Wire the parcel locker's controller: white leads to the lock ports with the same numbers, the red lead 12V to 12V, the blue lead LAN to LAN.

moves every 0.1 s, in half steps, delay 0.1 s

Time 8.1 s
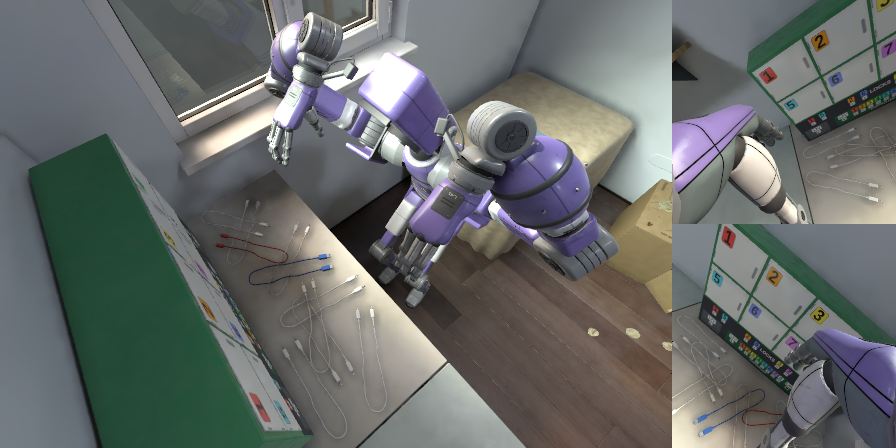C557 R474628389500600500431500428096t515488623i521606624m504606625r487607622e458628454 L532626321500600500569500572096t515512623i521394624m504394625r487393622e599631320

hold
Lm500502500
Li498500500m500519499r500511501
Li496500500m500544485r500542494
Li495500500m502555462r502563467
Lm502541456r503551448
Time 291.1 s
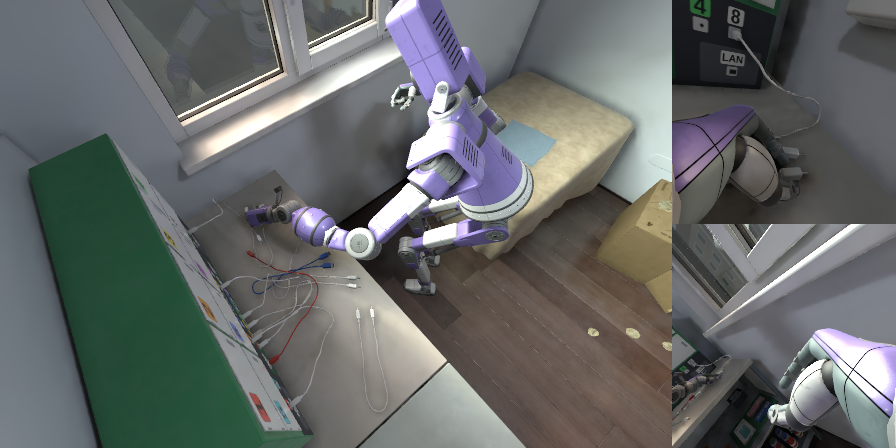C557 R551719536453536419414500551013t515527624i515566625m506544574r490541566e643732514 L406747431467564569590500543012t515472624i515434626m506457574r490460566e508712369

Lt500495500i500507500
hold
Lt500495500i501507500
Lt500495500i501507500
Lt500495500i501507500
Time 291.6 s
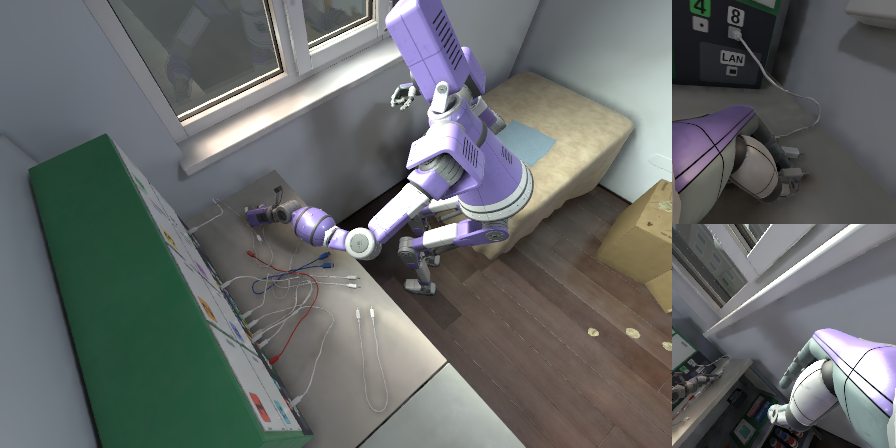C557 R551719536453536419414500551013t515527624i515566625m506544574r490541566e643732514 L406747431467564569590500543004t515468625i516441626m506457574r490460566e508712369

Lt499499500i500504499
Lt500493498i501508497m500500499r500500499
Lt500488495i502513494m500500497r500500497
Lt501484494i503515494
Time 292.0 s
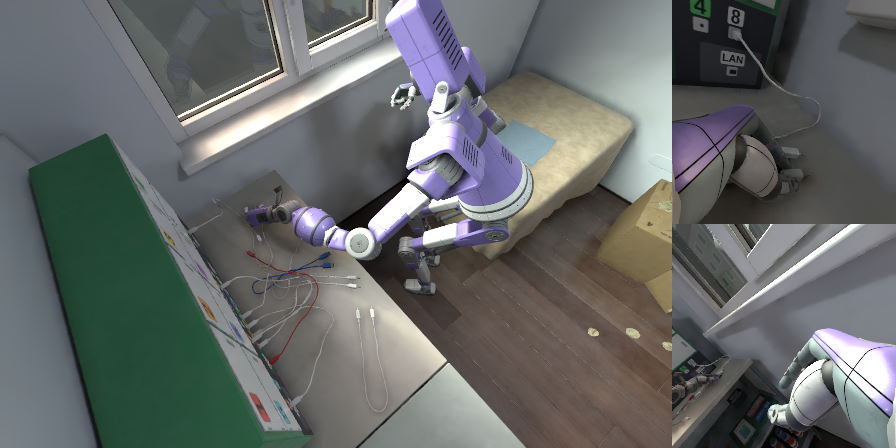C557 R551719536453536419414500551013t515527624i515566625m506544574r490541566e643732514 L406747431467564569590500543002t515467625i516444626m506457574r490460565e508712369

Lm500500497r500500497
Lt501488497i502511497m500500497r500500497
Lt501493499i501508498m500500497
Lm500500497r500499497
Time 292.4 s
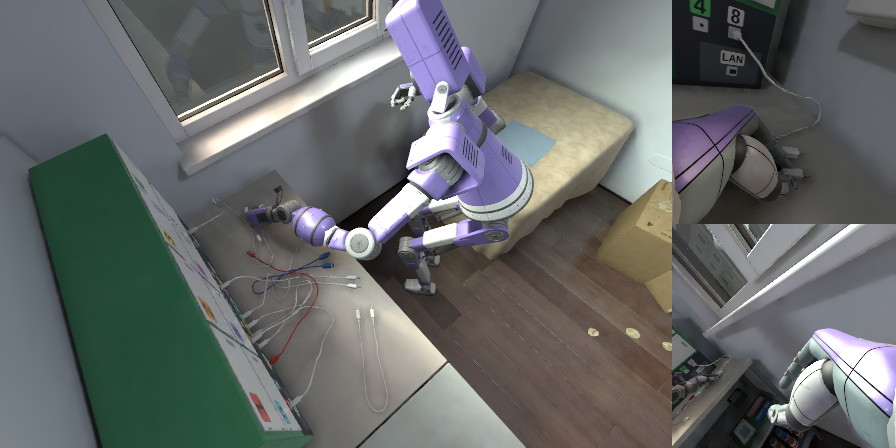C557 R551719536453536419414500551013t515527624i515566625m506544574r490541566e643732514 L406747431467564569590500543001t515466624i517444626m506457569r490460561e508712369

Lt501493498m500500497
Lm500500497r500499498
L501494497
L503482492
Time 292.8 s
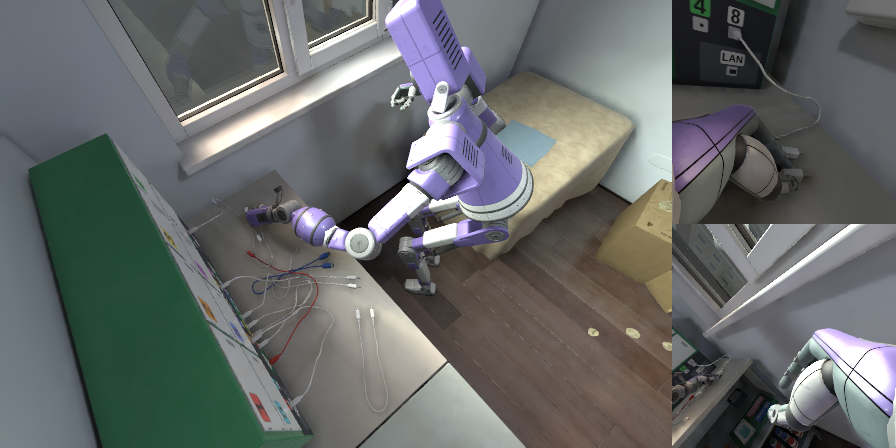C557 R551719536453536419414500551013t515527624i515566625m506544574r490541566e643732514 L406747431467564569590500543002t515467625i517444626m506457566r490459558e508712369

L512466483501496502500
L525450474501488502500
L545446473503480501500
L562448471504472500500t501491498m500499500r500499500e535494455
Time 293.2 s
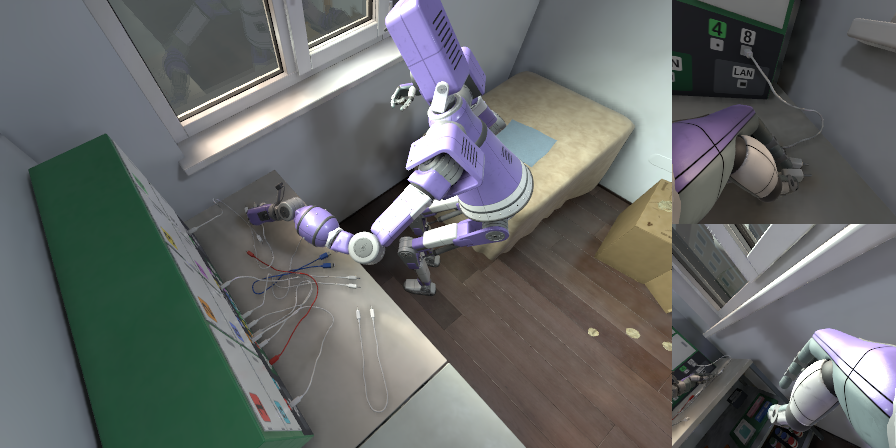C557 R551719536453536419414500551013t515527624i515566625m506544574r490541566e643732514 L410739427462564567587501549002t515467625i517444626m506457566r490458558e511711365

L573456467504466503500t502490497i501510496m500499499r500499499e540494455
L571464464505462504500t502488497i501512496m500499498e538496460
L568472461505462504500t502487496i502513495r500499498
L562478459505462504500t501485496i502514495
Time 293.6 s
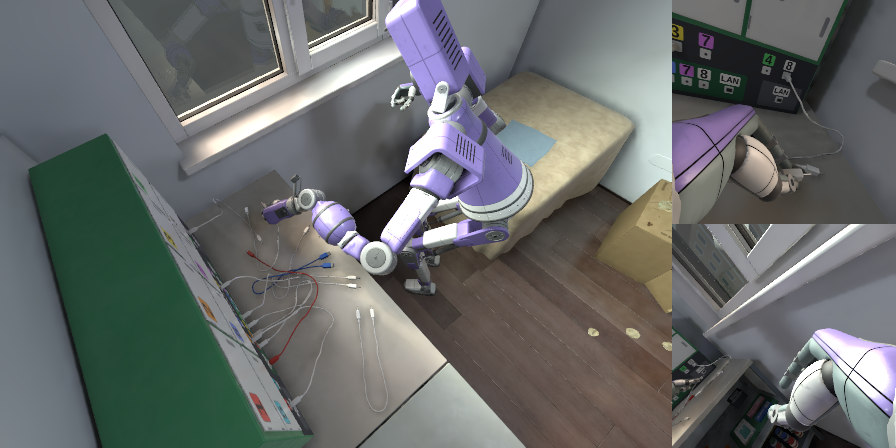C557 R551719536453536419414500551013t515527624i515566625m506544574r490541566e643732514 L425729418443560556570500571002t516466625i516444626m506455564r490457557e521710354

L558480459505462504500t502484495i503516494m500500499
L555482458505462504500
L552484456502462504500t502485495
L548486453502462504500e510498493
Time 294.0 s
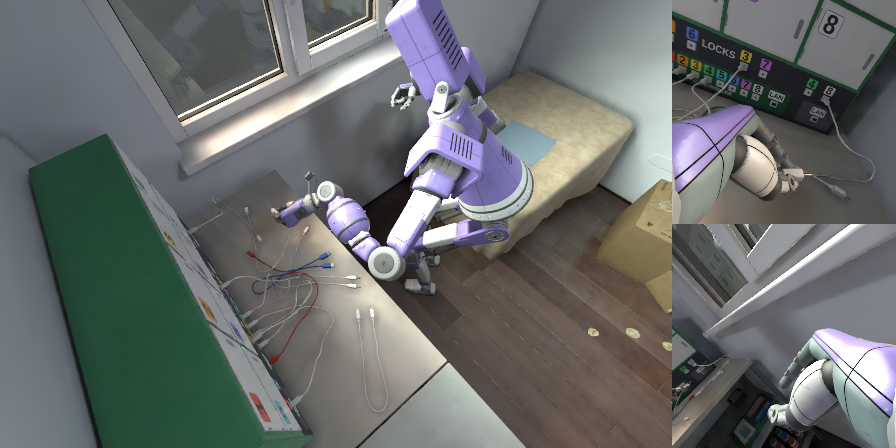C557 R551719536453536419414500551013t515527624i515566625m506544574r490541566e643732514 L436725409428556540549500587001t516466625i518444626m506455563r490457556e525711351

L545486448502462504500
L541488443502462504500
L536492439502462504500
L532492430501460506500e517508494
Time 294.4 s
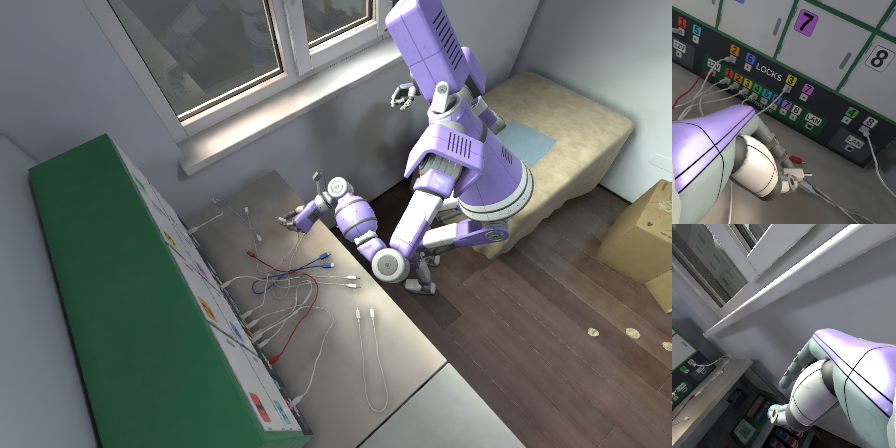C557 R551719536453536419414500551013t515527624i515566625m506544574r490541566e643732514 L445722397418553520523500597001t516466625i518444626m506455563r490457556e528710349

L525496418500462504500e529520494
L518500408500464504500e539532498
L507504402501466502500e542540503
L495506397506468499500e540544513
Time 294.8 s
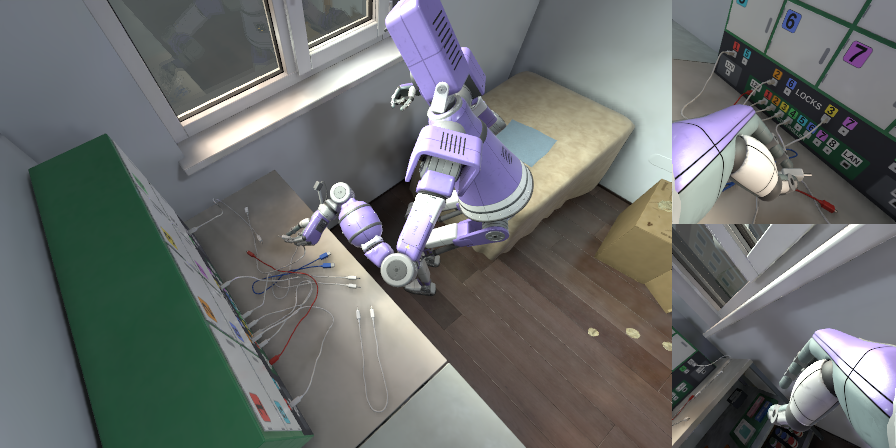C557 R551719536453536419414500551013t515527624i515566625m506544574r490541566e643732514 L449721377413550498498499600001t516466625i518444626m506455563r490457556e535715348

L485510400511470495500e523538520
L474512410514468493500t503485495e495522521
L460512426517466494500e465510524
L447512440518466495500
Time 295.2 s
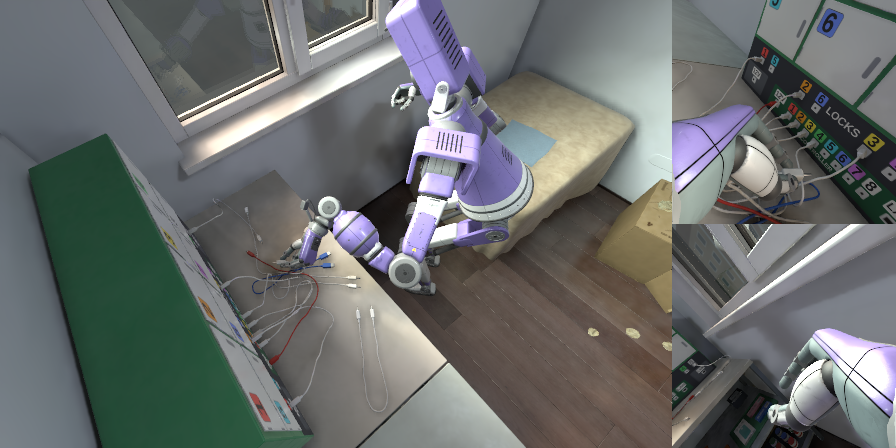C557 R551719536453536419414500551013t515527624i515566625m506544574r490541566e643732514 L444723358418554484475490596001t516466625i518444626m506455563r490457556e535720352

L440516452518466495500
L436520458518466495500
L435526461519468497500
L436536463518468500500
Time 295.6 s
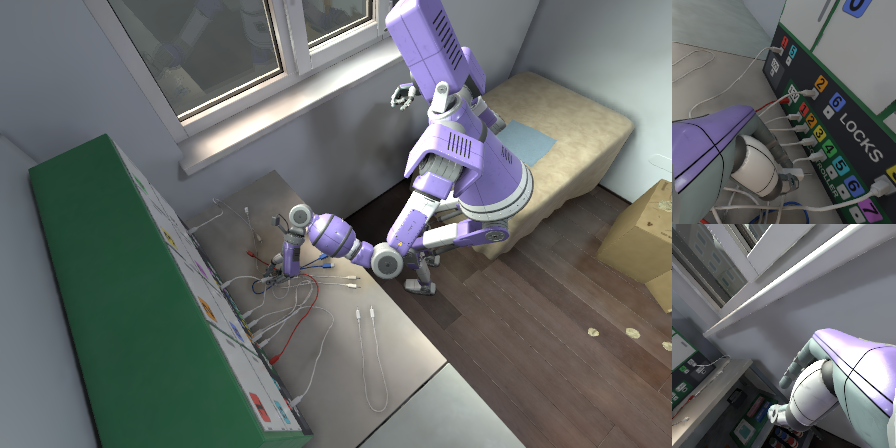C557 R551719536453536419414500551013t515527624i515566625m506544574r490541566e643732514 L433726349424559474455480587001t516466625i518444626m506455563r490457556e525721360

L437542465516470501500
L444546465513476503500t500484495i501517493
L456542471508486503500
L469534480
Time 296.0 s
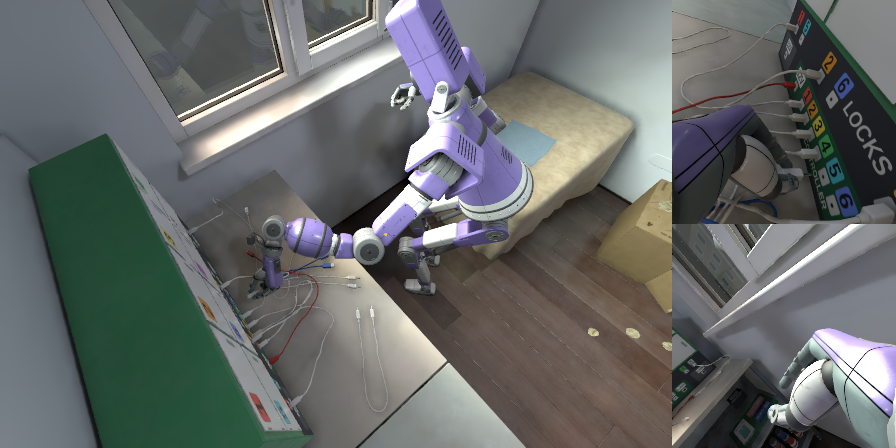C557 R551719536453536419414500551013t515527624i515566625m506544574r490541566e643732514 L420736340430562466438470573001t515466625i516444626m506455563r490457556e510717373

L481522489
L492510497500500500500
Lt501488497i502513496
Lt500492498i501509497
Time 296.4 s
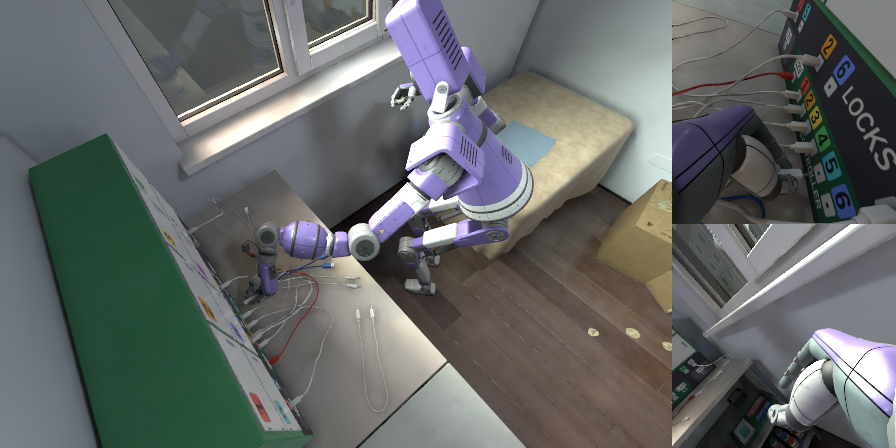C557 R551719536453536419414500551013t515527624i515566625m506544574r490541566e643732514 L418739338430562466438470572001t515466625i516444626m506455563r490457556e508716374

Lm500500501r500501501
Li502510497
Lm500500502
hold
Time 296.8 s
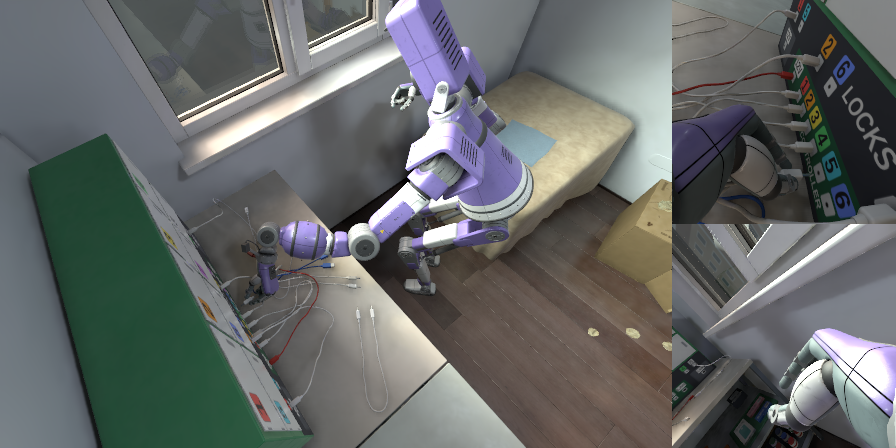C557 R551719536453536419414500551013t515527624i515566625m506544574r490541566e643732514 L418739338430562466438470572002t515467625i516444626m506455564r490458557e508716374

hold
hold
hold
hold
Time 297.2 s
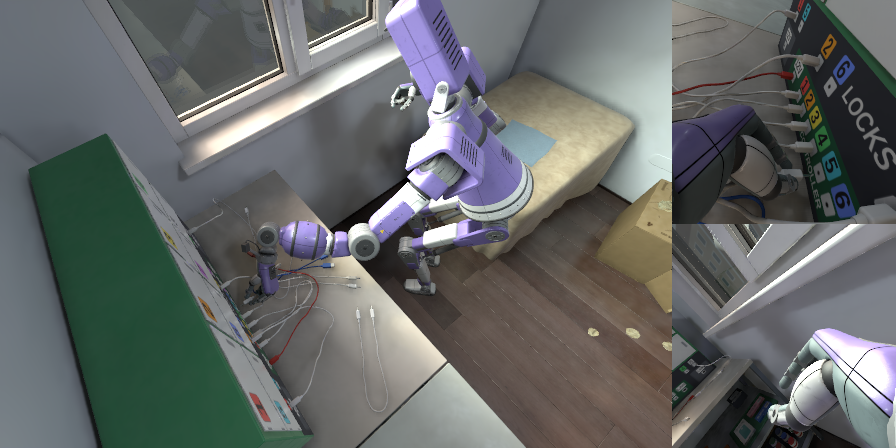C557 R551719536453536419414500551013t515527624i515566625m506544574r490541566e643732514 L418739338430562466438470572002t515467625i516444627m506455565r490458557e508716374

hold
hold
hold
L499498498500498500500
L495494496501496497500
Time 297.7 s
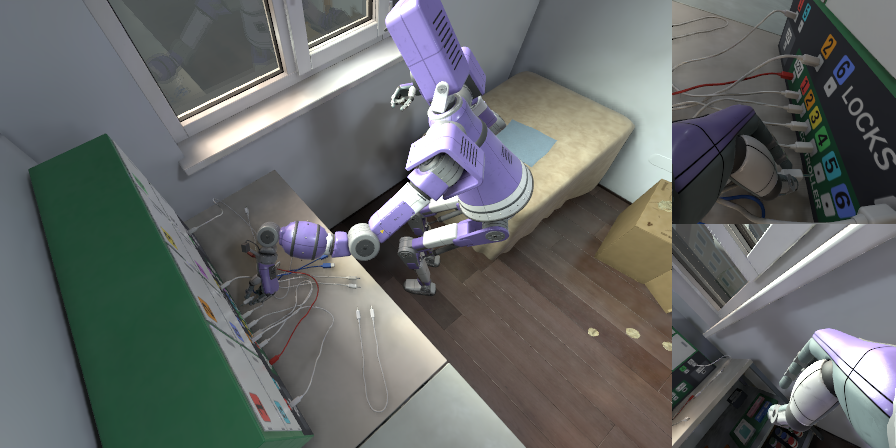C557 R551719536453536419414500551013t515527624i515566625m506544574r490541566e643732514 L418739338430562465438470572002t515467625i516444627m506455565r490458557e508716374

L494494496501496497500
L494494496501496497500
L495498496
L495498496
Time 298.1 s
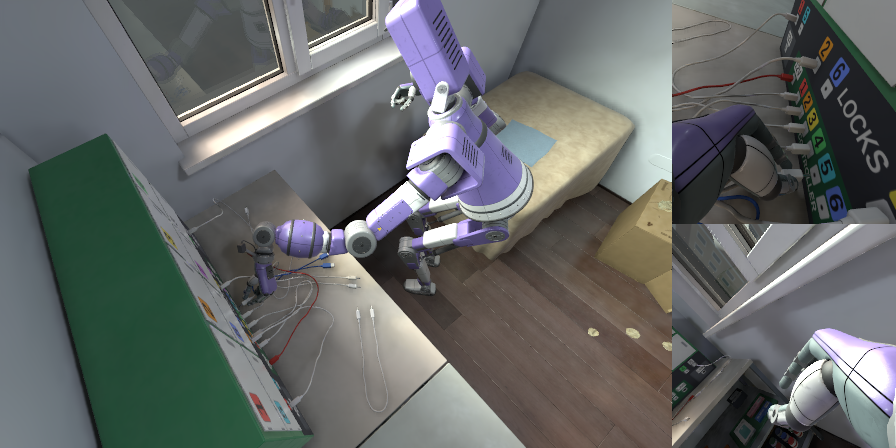C557 R551719536453536419414500551013t515527624i515566625m506544574r490541566e643732514 L416738337432564464435471570002t515467625i516444627m506455565r490458557e505714376

L495502496
L495502496
L495504496
L495504496
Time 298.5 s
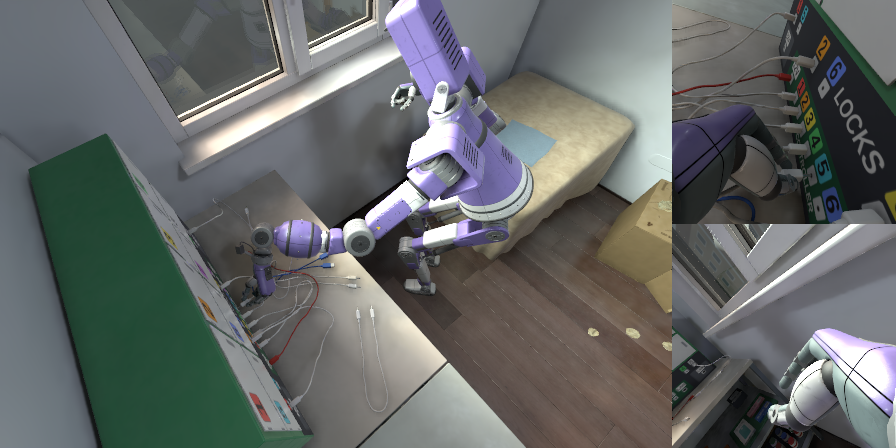C557 R551719536453536419414500551013t515527624i515566625m506544574r490541566e643732514 L415739336432564464435471570002t515467625i516444627m506455565r490458557e504713376

L495502496
L496498497
hold
hold
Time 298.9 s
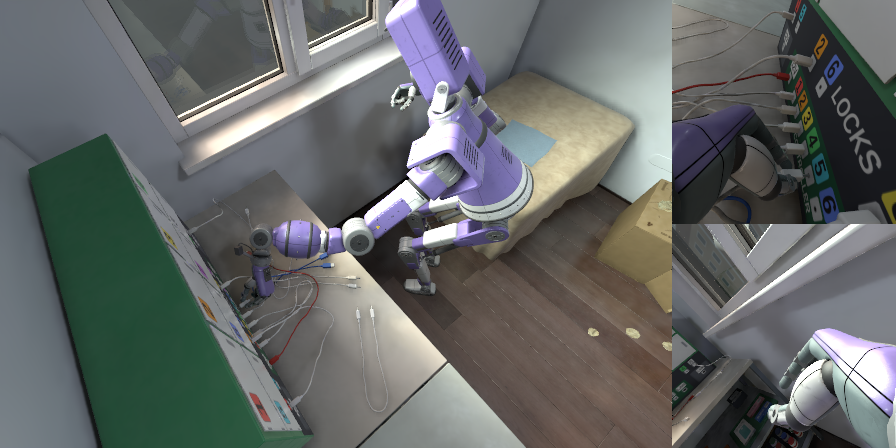C557 R551719536453536419414500551013t515527624i515566625m506544574r490541566e643732514 L415739336432564464435471570002t515467625i516444627m506455565r490458557e504712377

hold
hold
L496500497t501487496i502514495r500500501
L492500497t502482494i503519493m500500499
L490500498r500499500
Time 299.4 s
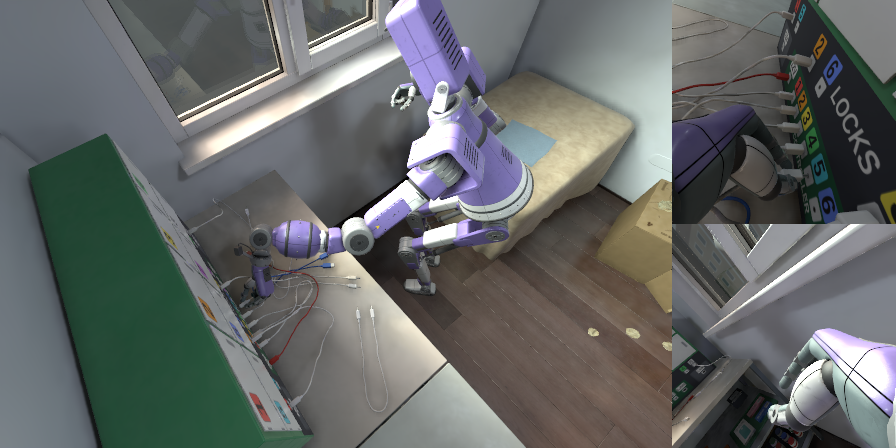C557 R551719536453536419414500551013t515527624i515566625m506544574r490541566e643732514 L414739335432564464435471570001t514466625i517444626m506455565r490458557e504712377

L492500497t502481493i502521491m500500498r500499499
L490500498t503477492i502524489
L487500497t503474490i501527487r500500499
L487500497t505471488i501529485
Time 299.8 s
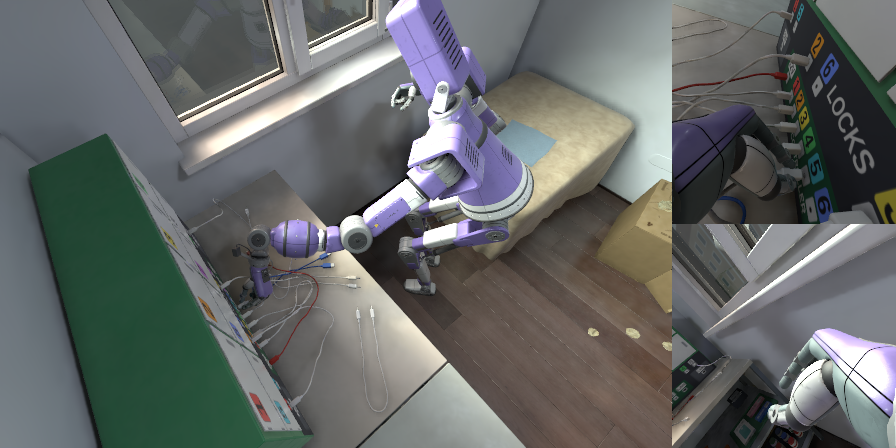C557 R551719536453536419414500551013t515527624i515566625m506544574r490541566e643732514 L413738335432564464435471570001t513466625i517445626m506455563r490457557e502710378

L487500497t507468486i506532483
L487500497t507465483i507535480
L485500497
hold
